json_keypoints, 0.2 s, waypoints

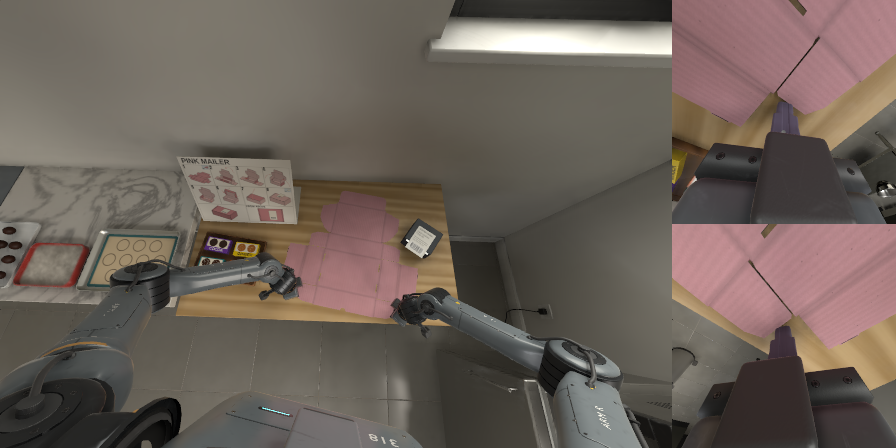R 280 -222 12, 0 -2 -100, 88 -47 1, 0. L 281 198 12, 0 1 -100, -88 -47 -1, 0. Base. Head 12 69. Camera 215 11 974, 36 7 -93, 21 -98 0
{"right": {"points": [279.5, -219.6, 132.3, 271.2, -217.0, 12.2, 288.8, -226.5, 12.4]}, "left": {"points": [280.0, 196.5, 132.1, 271.7, 192.9, 12.1, 289.3, 202.2, 12.2]}, "base": [0.0, 0.0, 0.000], "head": [0.208, 1.199]}

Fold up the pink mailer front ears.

{"right": {"points": [265.0, -202.4, 131.3, 256.3, -197.7, 11.3, 273.9, -207.2, 11.3]}, "left": {"points": [266.0, 207.4, 131.1, 256.9, 203.3, 11.1, 274.9, 212.7, 11.2]}, "head": [0.211, 1.199]}
